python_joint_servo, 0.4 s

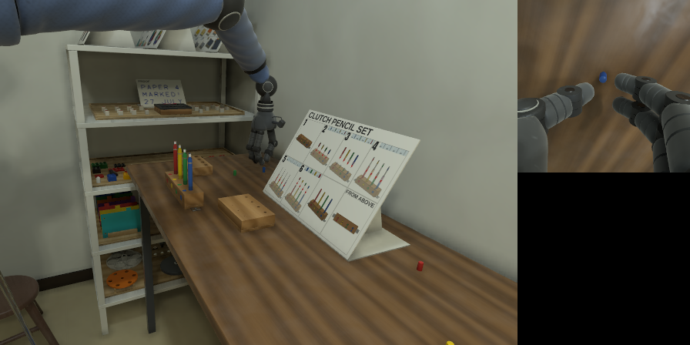R joints 100 -6 -128 48 -65 33 -42, 988 82 55, 1 0 -100, -99 -17 -1, 22, tips 0 -23 176, 15 22 178, -15 22 178. Torso joints 628. Base. Camera 178 -846 412, 62 72 -32, 77 -64 5
arm.servo_j([1.750, -0.102, -2.239, 0.837, -1.140, 0.568, -0.729])
arm.gripper.move(0.022)
arm.move_thumb(0.000, -0.023, 0.176)
arm.move_index(0.015, 0.022, 0.178)
arm.move_middle(-0.015, 0.022, 0.178)
torso.move(0.628)
base.move(0.000, 0.000, 0.000)

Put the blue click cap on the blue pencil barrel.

arm.servo_j([1.735, -0.106, -2.243, 0.826, -1.132, 0.562, -0.729])
arm.move_index(0.015, 0.021, 0.178)
